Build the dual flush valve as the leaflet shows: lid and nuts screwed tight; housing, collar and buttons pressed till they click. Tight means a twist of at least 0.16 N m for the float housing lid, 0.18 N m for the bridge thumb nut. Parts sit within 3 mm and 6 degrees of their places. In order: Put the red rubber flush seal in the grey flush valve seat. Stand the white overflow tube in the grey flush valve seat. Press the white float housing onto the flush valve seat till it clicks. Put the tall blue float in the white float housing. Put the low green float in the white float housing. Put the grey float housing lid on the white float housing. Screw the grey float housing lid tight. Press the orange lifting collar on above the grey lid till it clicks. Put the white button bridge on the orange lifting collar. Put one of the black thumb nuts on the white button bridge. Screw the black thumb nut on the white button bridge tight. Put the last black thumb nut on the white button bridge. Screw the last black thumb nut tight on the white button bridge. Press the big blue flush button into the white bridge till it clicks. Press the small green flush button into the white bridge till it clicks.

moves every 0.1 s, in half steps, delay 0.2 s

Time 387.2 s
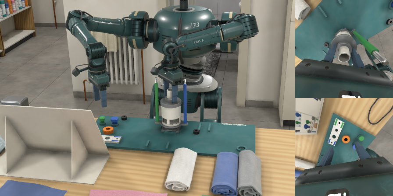C523 R449680658501600498455502589067e420615728 L517684665499600501465499594046e592613670

L501502498498594499500
L501502498498592499500e502514496
L501502498498592499500
L501502498497592501500e504510497
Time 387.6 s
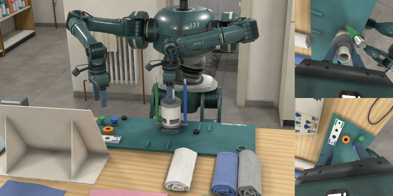C523 R449680658501600498455502589067e420615728 L517684666499600501532499595046e592617669

L501502498497594501500
L501502498498588499514
L501502498498556499510
L498500499499516502500
